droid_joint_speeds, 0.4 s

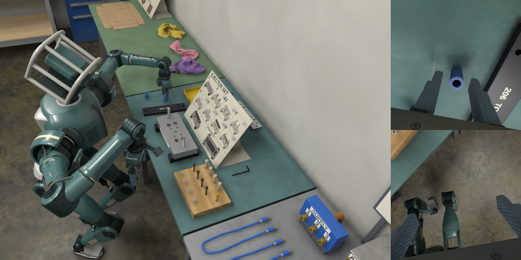R joints 122 55 -88 106 -63 111 -124, 384 -251 247, 0 0 -100, 0 -100 0, 110. L joints 129 98 -122 112 88 -98 46, 329 477 44, 0 0 -100, 50 -87 0, 38. Torso joints 279. Base. Camera 641 -956 1140, -6 73 -68, 99 13 5

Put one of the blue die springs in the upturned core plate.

[0.00, 0.00, 0.00, 0.00, 0.00, 0.00, 0.00, 0.00, -0.05, 0.01, -0.03, 0.00, -0.03, 0.07, 0.00, 0.66, 0.000, 0.000, 0.000, 0.000]
